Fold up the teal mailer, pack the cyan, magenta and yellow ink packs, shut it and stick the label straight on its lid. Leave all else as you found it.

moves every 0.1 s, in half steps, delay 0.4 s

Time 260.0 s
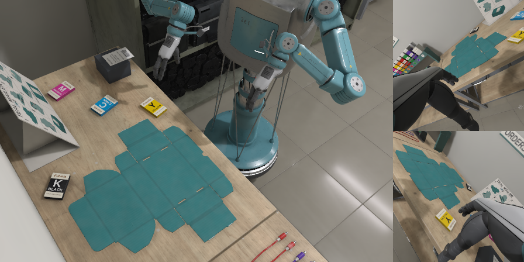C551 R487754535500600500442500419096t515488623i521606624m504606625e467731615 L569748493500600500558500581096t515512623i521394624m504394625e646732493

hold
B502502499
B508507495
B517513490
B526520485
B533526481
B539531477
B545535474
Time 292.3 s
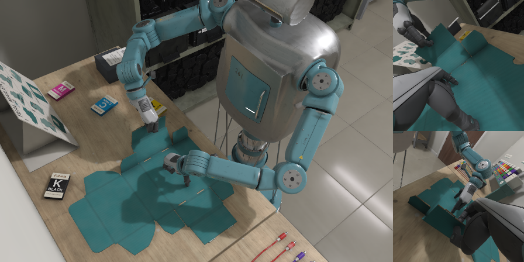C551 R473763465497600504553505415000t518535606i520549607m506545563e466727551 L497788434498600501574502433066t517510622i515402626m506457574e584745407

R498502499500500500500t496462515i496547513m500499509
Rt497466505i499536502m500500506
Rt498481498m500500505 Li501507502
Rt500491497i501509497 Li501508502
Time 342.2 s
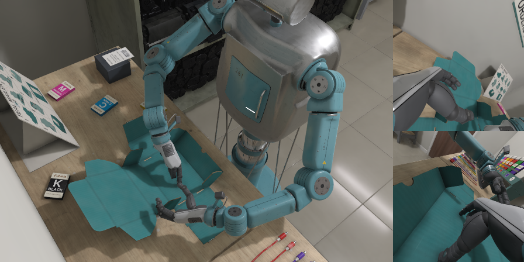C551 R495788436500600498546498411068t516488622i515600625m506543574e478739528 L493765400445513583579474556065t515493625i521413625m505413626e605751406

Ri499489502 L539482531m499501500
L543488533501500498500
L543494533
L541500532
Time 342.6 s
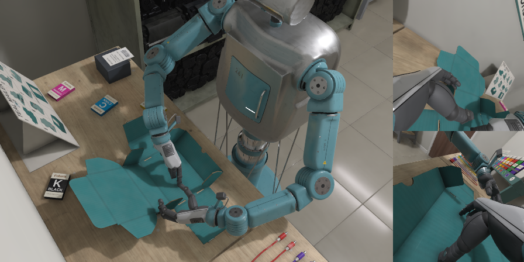C551 R495788436500600498546498411068t516489622i515600625m506543574e478739528 L497769403444513582578475557066t515493625i521413625m505412626e606753408

L536506529m498503500
L531514526
L523520520m497504499
L514524514
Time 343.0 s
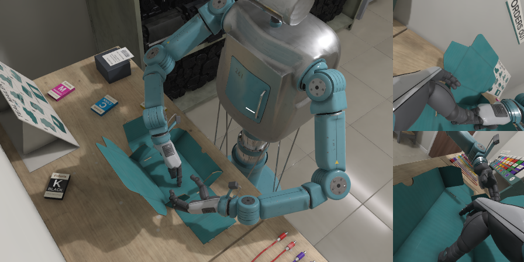C551 R495788436500600498546498411068t516489622i515600625m506543574e478740528 L505765410444514582578475557067t515494625i521413625m505411625e619752407

L507522507
hold
Lm496499501
Lm496498501
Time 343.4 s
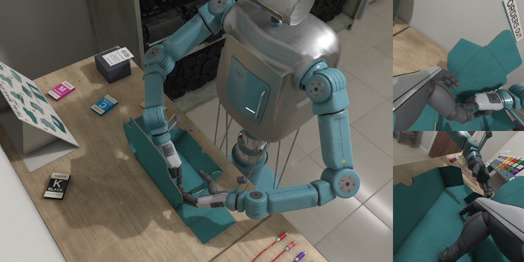C551 R495788436500600498546498411068t516489622i515600625m506543574e478740528 L511767415444513582578476557065t515494625i521413625m505415625e626752409

Lm495498501
Lm495498500
Ri500489502
Lm494498500
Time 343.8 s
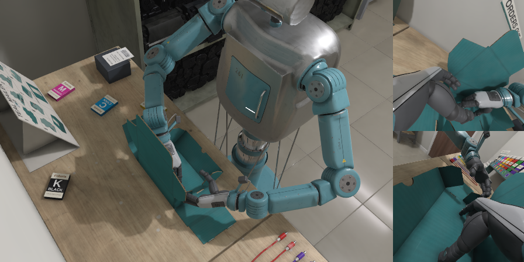C551 R495788436500600498546498411068t516489622i515600625m506543574e478740528 L512767415444513582578477558065t515494625i521413625m506415625e627752410

hold
Lm494498500
Lm494497500
Lm494497500
Lm493497500
Lm493497499
R496512509i499489502
R503470514
R512430518e475468512 Lm494496500
R524408518500500500500t498498501i500503500
R538422526t497497501i501512498 Lm494494500
R558448536503496499500i501513497
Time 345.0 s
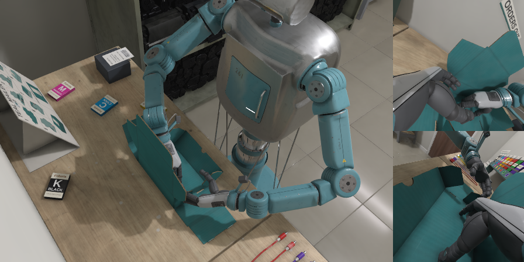C551 R495788437500600499546499411067t516490622i515600625m506543574e478740529 L512767415444513582579477558065t515494625i521413625m504414625e627753410

R571468545502494501500i501509498
R584486554500494500500t499500500 Lm494494500
R588498556501494498500i500502499
R584508551501494498500 Lm494494500
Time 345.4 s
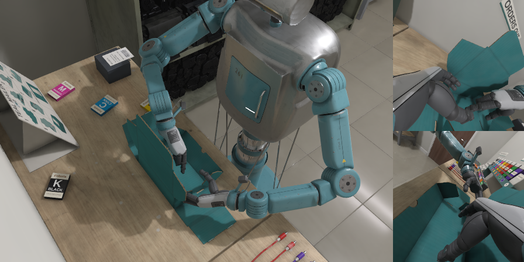C551 R500773442500600499546500411066t517489623i515597626m506543574e473734532 L512767415444513582579477558065t515494625i521413625m504414625e627752410

R569522541501494498500 Lm494494500
R548540529
R527558518 Lm494493500
R510576507
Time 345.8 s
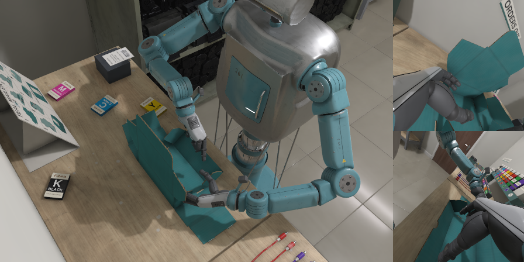C551 R517768453499600499549500413070t515488623i516603624m506543574e473735536 L512767415444513582579477558065t515494625i521413625m504414625e627752410

R494566494
R479520484
R469478474500498500500
R463462473
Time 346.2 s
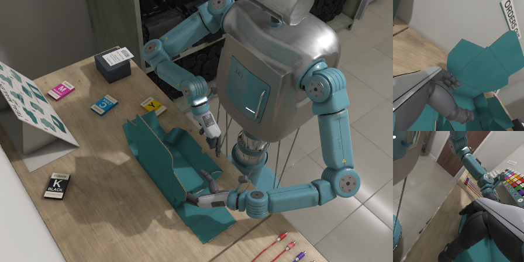C551 R528776460500600500551500414069t515488623i516601625m506543574e476741538 L512767416444513582579477558065t515494625i521413625m504413625e627752410

R460464471
R455470467i499505498
R456478466i499506498
R459490468i498507497
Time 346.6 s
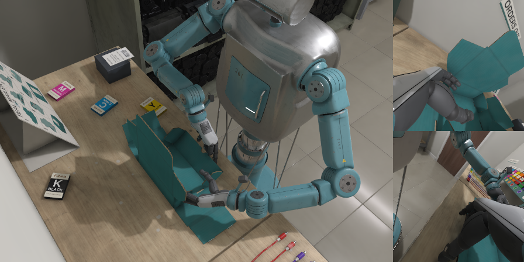C551 R525781457500600500552500414069t515488623i516601625m506543574e476743539 L512767416444513582579477558066t515494625i521413625m504413625e627752410

R466496475i498507497
R479500484
Ri497506497
hold
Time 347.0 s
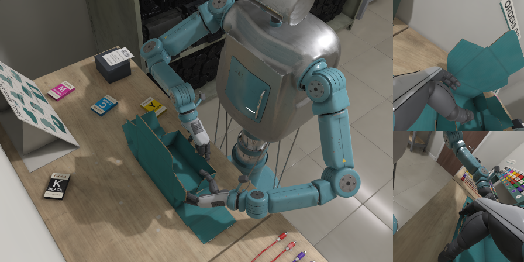C551 R517775451500600500552500415070t515488623i517602625m506543574e474738535 L512767416444513582579477558066t515494625i521413625m504413626e627752410

hold
Ri497507497
L501520498502500497500
Ri497507497 L503524499497500505500
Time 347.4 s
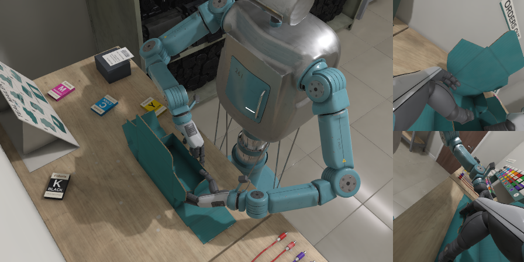C551 R513774448500600500553500415071t515488623i517604624m506543574e474736534 L512767416444513582579477558066t515494625i521413625m504413626e627752410

L504528501491500513500
Ri496503498 L505530503489500517500
R497502498 L503530502488500514500
Ri497501499 L503530502488500514500
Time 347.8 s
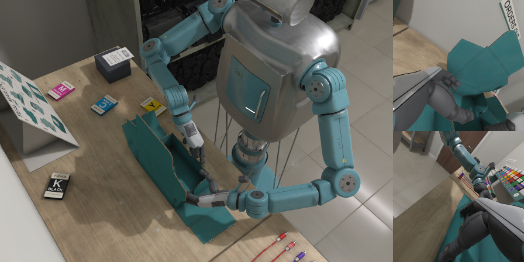C551 R513774448500600500553500415072t515488623i516607623m506543574e474736534 L512767416444514582579478558066t515494625i521413625m504413626e627753410

R498502499 L503528502490500515500
Ri498500500 L503528499491500513500
R498502499 L501526498493500510500m494499500
Ri498500500 Lm496497500
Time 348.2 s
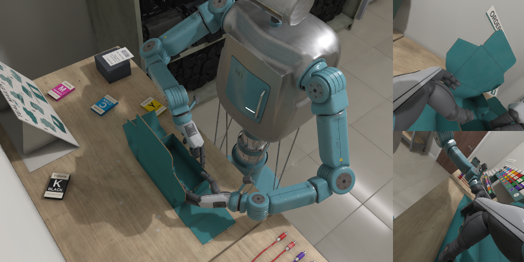C551 R513774448500600500553500415073t515488623i515608622m506543574e474736534 L513769416442514580580496559067t515494625i521413625m504411625e627759418

Ri498499500 Lt497496500i500503500m499501500
Lt496492500i500506500m500503500
Ri499499500 Lt496490499i500507500m500505499
Lt495494499i500503500
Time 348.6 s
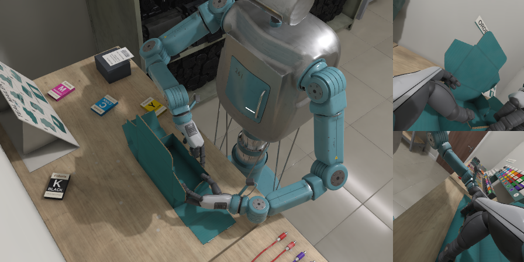C551 R513774449500600500553500415073t515488623i514608623m506543574e474737534 L513771417440514579580512559067t518493625i521413625m504409625e625765425

Ri500499500 Lt495500500i500499500m498504500
Lt495503500i500496500
Ri500498501 Lt495504500
Lt495504500i500497500m497502500
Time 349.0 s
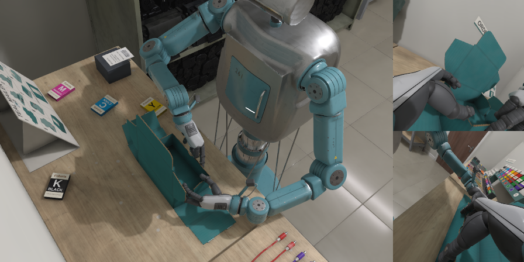C551 R513774449500600500552500415072t515488623i514607623m506543574e474737534 L513772417440514579580512559058t520487625i521419625m506410625e625765425

Lt495504500
Lt495504500m497501500
R503494502t500504501i500490502 L500514500t495504500i500499500
R511478512498500499500t500510501i500489502 L498514499
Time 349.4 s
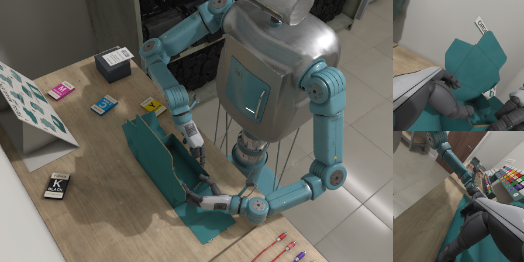C551 R513774449500600500552500415072t515488623i515606623m506543574e474737534 L513772416440514579580512559058t520487625i521416625m507412625e625765425

R514464526497500498500t500511501i500488501e486486522 Li500499500
R509460540493500496500t500512500i500489500 L498514499
R498464554487500491500t500511500i500489500
R482472570482502488500t500511500i500496500
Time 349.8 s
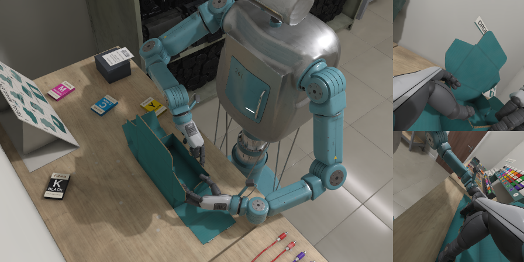C551 R513774449500600500552500415069t515489623i515603625m506543574e474737534 L513772416440514579580512559061t521489625i521415625m507412625e625765425

R467478582478502486500t500509500i500492500m500500499
R456486588474504485500t499500500i500499500m500500501
R446494589472506484500t500501500i500498500
R438502589474508485500t501516498i501486498m500500498
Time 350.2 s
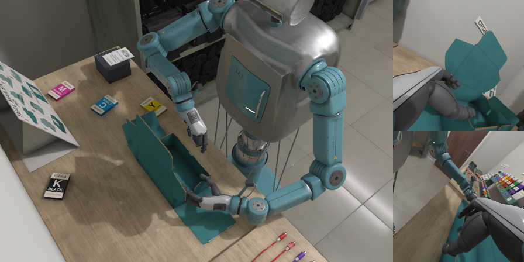C551 R515766457503600494552493415046t515504624i515586626m506543574e470735543 L513772416440514579580511559063t521491625i521414625m507413625e624765425

R433506585474510485500t500501500i500499500m499500500
R432510584473512487500t500497500i500504500
R429512580473512487500m500500501
R427514574474512488500
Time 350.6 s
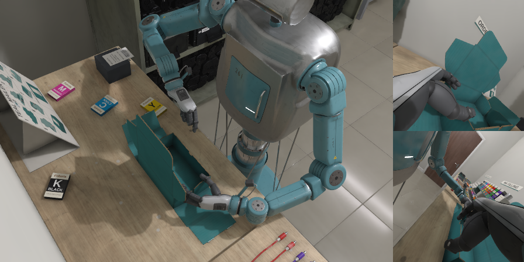C551 R507762474513596475547472416038t515510625i515582626m506543574e470734573 L513772416440514579580512559063t521491625i521414625m507413625e624765425

R423512557476510489500
R420512538479508491500
R416514514483506493500
R411516489486506493500
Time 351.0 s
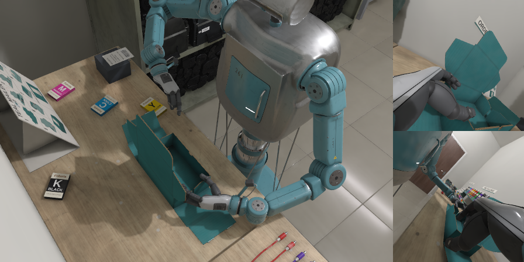C551 R493763491519588456537452420035t515512624i515581625m506543574e479724601 L513772416440514579580512559063t521491625i521414625m507413625e624765425

R408518472489504495500
R406518461491502496500
R423516463494502498500
R458508479
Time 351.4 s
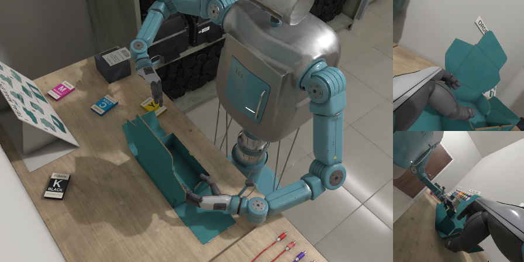C551 R476766500521579442528438427036t515512624i515582625m506543574e484725606 L513772416440514579580511559063t521491625i521414625m507413625e624765425

hold
hold
R501502498
hold
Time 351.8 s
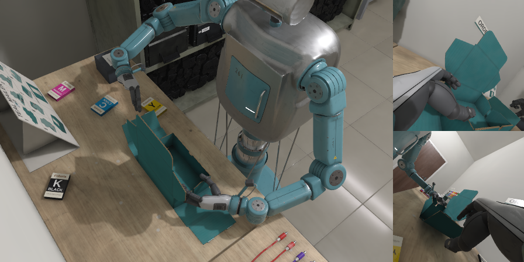C551 R458769493523573436525432431036t515512624i515582625m506543574e481737593 L513772416440514579580511559063t521492625i521414625m507413625e624765425

hold
R498528499497500498500 L497514498
R502552494495500497500e517544478 L495514497
R511542481492498497500
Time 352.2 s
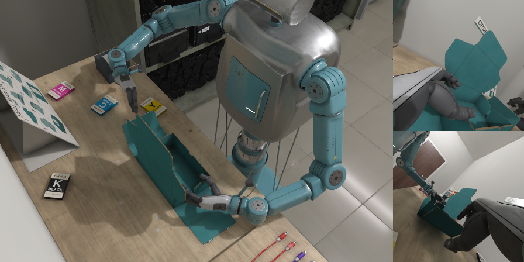C551 R457769493522573436525432431036t515512624i515582625m506543574e481738592 L513772416440514579580511559063t521492625i521414625m507413625e624765425

R517514468492498497500 L498514496
R522494460494496498500
R527488456494494498500
R530486455493494496500
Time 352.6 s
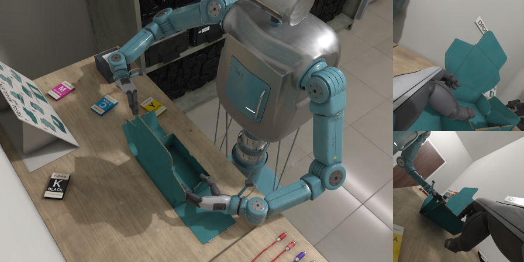C551 R457774492523572434524430432036t515512624i515582625m506543574e483742590 L512772416440514579580512559064t521492625i521414625m507413625e624765425

R529486452493494496500
R528490451
R525494452497498501500
R522496452498500499500i499500500e497508476
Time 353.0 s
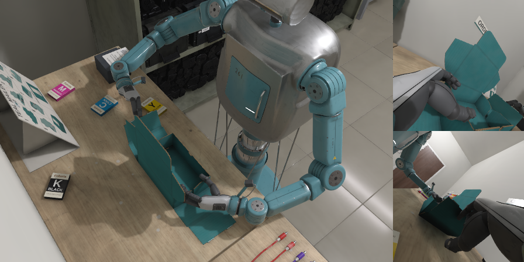C551 R462774485526568431525426437036t515512624i515582625m506543574e484747585 L512772416440514579580512559064t520493625i521414625m507414625e624765425

R522498450498502499500e497506476
R521502451
R521502454502502501500
R519500460
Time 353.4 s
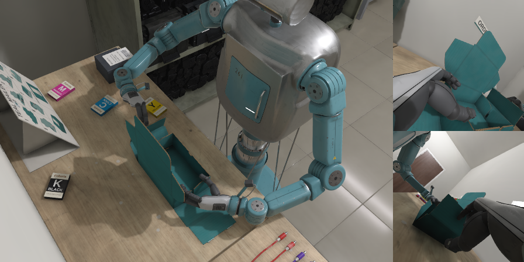C551 R468772475530565430525424440036t515512624i515582625m506543574e484750579 L512772416440514579580512559064t520493625i521414625m507413625e624765425

R521498466504502501500
R518496469506500502500
R519496472i501500500
R511498481502500501500
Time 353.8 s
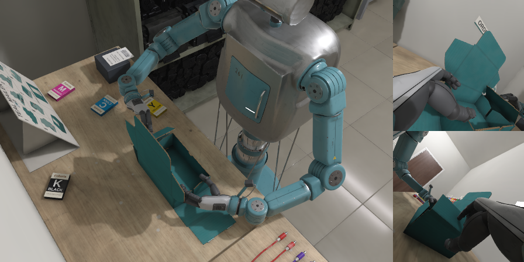C551 R473771465529564429524423441036t515511624i515582625m506543574e483752574 L512772416440514579580512559064t520493625i521414625m507413625e624765425

hold
hold
hold
R499500497502500501500t500505500i500495500
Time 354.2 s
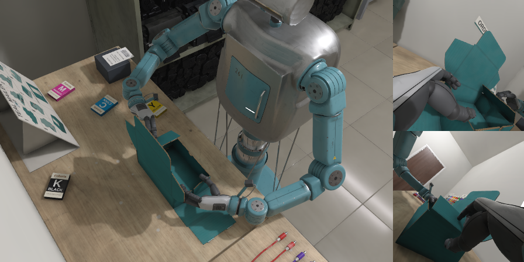C551 R477770459528566431525425438036t515511624i515582625m506543574e482752570 L512772416440514579580512559064t520493625i521414625m507413625e624765425

R502498494504500501500 L498516499501500498500
R502498494506498502500t500505500i500495500
R502500494506498502500t500504500i500495500
R502500494505498503500t500499500i500499500
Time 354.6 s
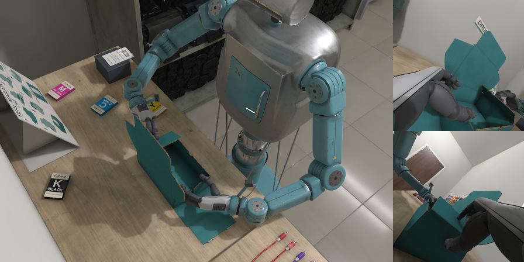C551 R478770458528567431525425438036t515511624i515582625m506543574e482752570 L512772416440514579580512559064t520493625i521414625m507413625e624765425

R503500492505498503500t500508499i501490499m500500499 L499516497501500498500
R504500493513496506500t501519496i502480496m500500497
R504502493522494510500t502524494i503476494
R504502491526494512500t502515497i502488497m500500497
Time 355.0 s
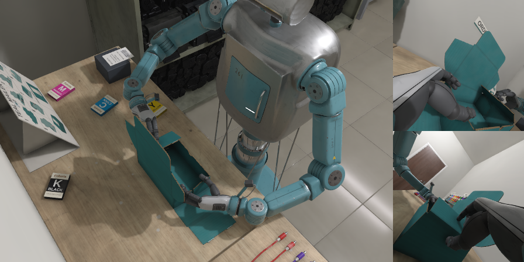C551 R478770457528569433526428436029t515517624i515578625m506543574e481750569 L512772416440514579580513559064t521492625i521414625m507413625e623765425

R505504489527494511500t501510499i500495500m500500497e466454479
R506506487527494511500t501503500i499503501m500500497e466456475
R505506489526492512500t501502500i499506502m500500497 L500516500
R506506487526492512500m500500497
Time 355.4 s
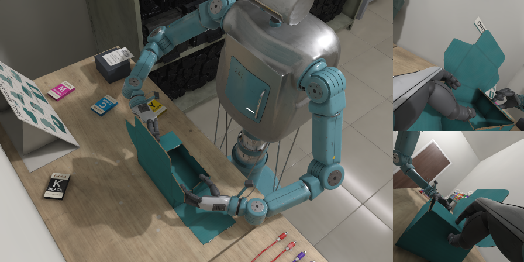C551 R479770457526576440531435431013t515525623i516563623m506543572e477746568 L512772416440513579580513559064t521492625i521414625m507413625e623765425

R506506487527494513500t501502500i500503501m500501498
R507508490527494513500t501501500i500502500
R507510490527494513500t500501500m500500501
R506512492527496513500t500501500i499502500m500500503
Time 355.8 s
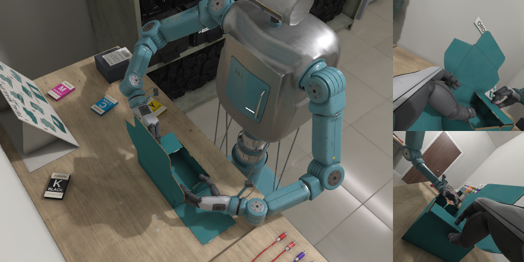C551 R479771456521588457540452422014t515525624i516564624m506543568e470737564 L512772416440513579580513559063t521492625i521414625m507413625e623765425

R506512492526496515500t501500500
R506512492526496515500i500502501m500500503
R504512491524496514500m500500503
R502508494516498508500t500501500
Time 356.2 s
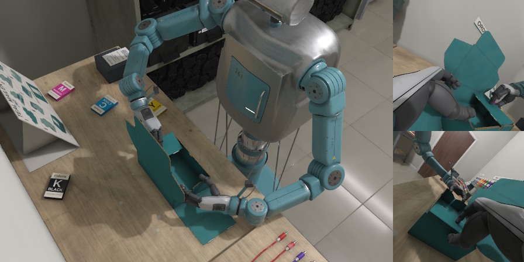C551 R480772456514596475547471416018t515523624i516568624m506544566e467731557 L512772416440513579580513559063t521491625i521414625m507413625e623765425

Rm500500502
hold
R499504497
Rt500501500m500500501
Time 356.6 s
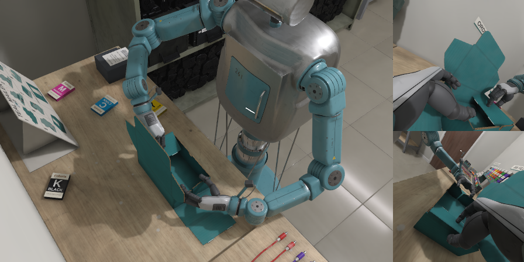C551 R481774455504600493551492414021t515521624i515571625m506544570e465726549 L512772416440513579580513559063t521491625i521414625m507413625e623765425

R500504500t500505499i500496499
R499508502497500498500t500507499i500494499m500500498
R501510503495500497500m500500497
R501510503495500497500m500500497
R501508503t501507499i501494499m500500497
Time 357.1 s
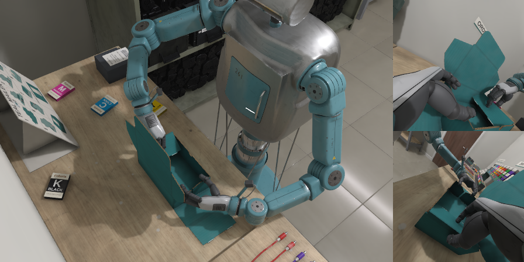C551 R481774455502600496551495414021t515521624i515571625m506544572e465725547 L512772416440513579580513559063t521491625i521414625m507413625e623765425

R499508504497500498500t501508499i501494499m500500497
R498506503t501508499i501493499m500500497
R498506503498500496500t502509498i501492498m500500497
R498506503t502509498i501492498
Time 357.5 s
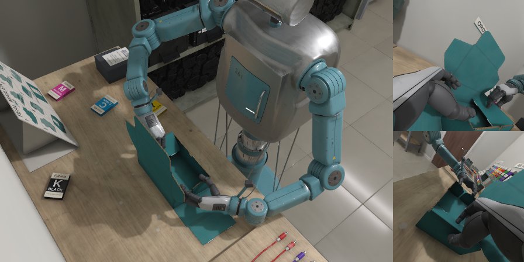C551 R481775455503600493551492414018t514523624i515568625m506544570e465726549 L512772416440513579580513559063t521491625i521414625m507413625e623765425

R498506503m500501498
R496504502498500499500i501494499m500501498
R496504502497500498500i501494499
R498504503497500498500
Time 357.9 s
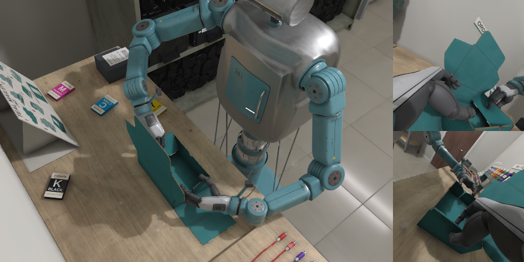C551 R480776456505600491551490415013t514527624i516565625m507544566e466727551 L512772416440513579580513559063t521491625i521414625m507413625e623765425

R498506503t501506499i500493498
R496506502498500499500
R495506504498500499500i501492498
R495504504498500499500t501504500
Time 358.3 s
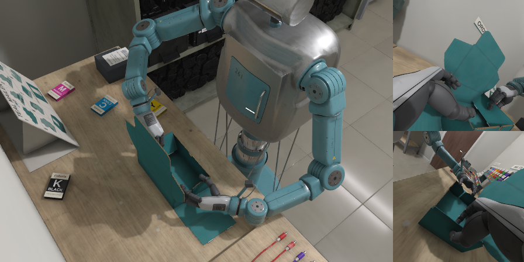C551 R480776457506599490551489415008t515530623i516563624m507545563e466728552 L512772416440513579580513559063t521491625i521414625m507413625e623765425

hold
Ri501491498
hold
Ri501490497
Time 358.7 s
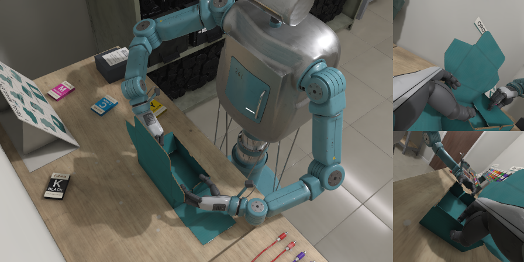C551 R480777458507599488551487415006t515533622i515563624m507545563e466729553 L512772416440513579580513559063t521491625i521414625m507413625e623765425

R497506501t501505499i502488496
R497512501498500499500t502514495i504479492m500500501
R496518502497500498500t503519493i505476490e502504504
R496522502t503521492i504475489
R502528501499500497500i499474488m500500499
R504532501503500499500
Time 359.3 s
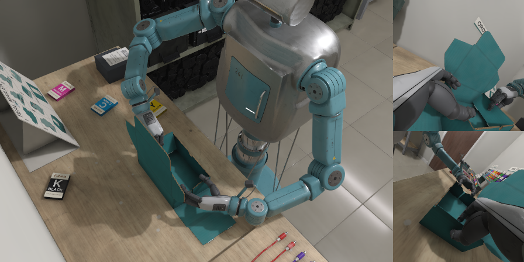C551 R480777458507599488551486415005t515533623i515563625m507545563e466729553 L512772416440513579580513559063t521491625i521414625m507413625e623765425

R499536497507500504500t503521492i500477490
R499534494513498506500
R498534496514500507500
R499534494514500507500 L497516498
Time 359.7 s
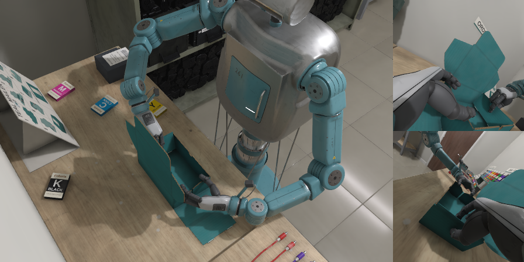C551 R479778458508599485550483415002t515535622i520560624m507545564e466729554 L512772416440513579580513559063t521491625i521414625m507413625e623765425

R499534494516500508500
R499532494517500507500i503484492
R498532496516500506500
R498530496511500502500
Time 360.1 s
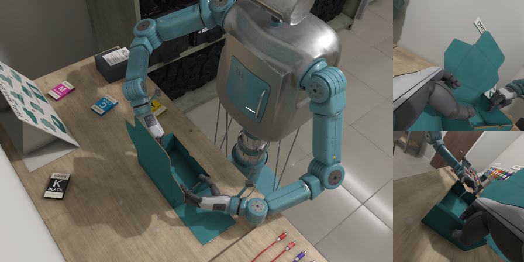C551 R480779458505599491551490415001t513535623i516555623m507545561e466728552 L512772416440513579580513559062t521490625i521414625m507412625e623765425

hold
R498528499503500499500
hold
hold
